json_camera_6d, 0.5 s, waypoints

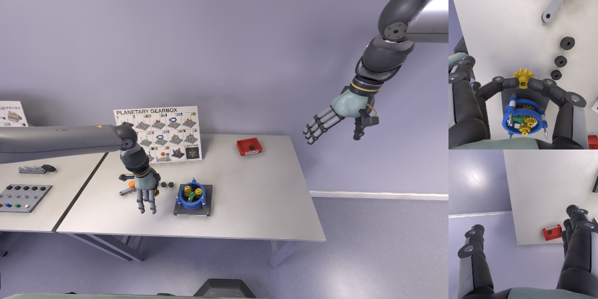R 337 -44 516, 0 69 73, -100 -2 2, 126, tips 0 -75 145, 23 74 147, 0 74 147, -23 74 147. L -299 185 718, 0 70 71, 3 -71 70, 11, tips 0 15 128, 23 -80 144, 0 -13 130, -23 -80 144. Base. Camera 743, 0 -68 -73
{"right": {"position": [0.337, -0.044, 0.516], "rotation": [-0.025, 0.728, -0.685, -1.000, -0.018, 0.018], "gripper": 0.126, "thumb": [0.000, -0.075, 0.145], "index": [0.023, 0.074, 0.147], "middle": [0.000, 0.074, 0.147], "ring": [-0.023, 0.074, 0.147]}, "left": {"position": [-0.299, 0.185, 0.718], "rotation": [-1.000, -0.025, 0.018, 0.031, -0.714, 0.700], "gripper": 0.011, "thumb": [0.000, 0.015, 0.128], "index": [0.023, -0.080, 0.144], "middle": [0.000, -0.013, 0.130], "ring": [-0.023, -0.080, 0.144]}, "base": [0.000, 0.000, 0.000]}

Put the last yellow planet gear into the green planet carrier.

{"right": {"position": [0.337, -0.044, 0.516], "rotation": [-0.025, 0.728, -0.685, -1.000, -0.018, 0.017], "gripper": 0.126, "thumb": [0.000, -0.075, 0.145], "index": [0.023, 0.074, 0.147], "middle": [0.000, 0.074, 0.147], "ring": [-0.023, 0.074, 0.147]}, "left": {"position": [-0.197, 0.169, 0.678], "rotation": [-0.989, -0.109, 0.098, 0.147, -0.703, 0.696], "gripper": 0.000, "thumb": [0.000, 0.010, 0.126], "index": [0.023, -0.078, 0.145], "middle": [0.000, -0.005, 0.126], "ring": [-0.023, -0.078, 0.145]}, "base": [0.000, 0.000, 0.001]}
